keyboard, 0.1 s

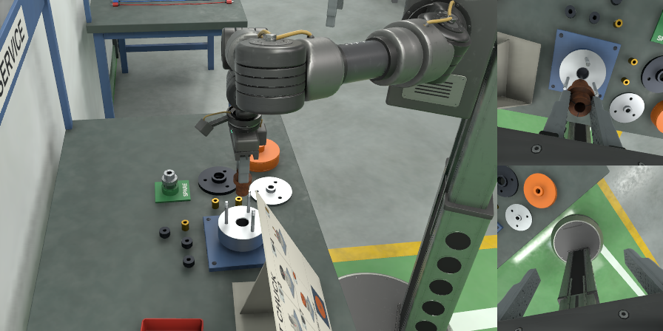R 235 548 1347, 0 100 0, 29 0 96, 110. L 12 739 935, 0 100 0, -14 0 99, 26. Base. Camera 957, 2 61 79, 100 -3 0

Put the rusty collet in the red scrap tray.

L> a7 r1 s19 x26
